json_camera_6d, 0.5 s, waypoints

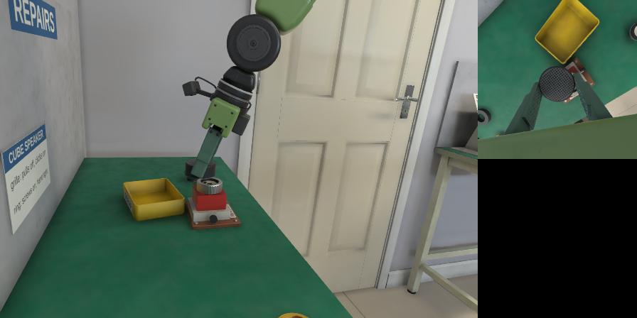R -72 17 607, -41 87 29, 10 -27 96, 57. Camera 302, 8 -96 -28
{"arm": {"position": [-0.072, 0.017, 0.607], "rotation": [-0.908, -0.419, -0.020, 0.104, -0.271, 0.957], "gripper": 0.057}}

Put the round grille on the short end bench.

{"arm": {"position": [-0.132, 0.079, 0.546], "rotation": [-0.911, -0.402, -0.090, 0.026, -0.274, 0.961], "gripper": 0.048}}
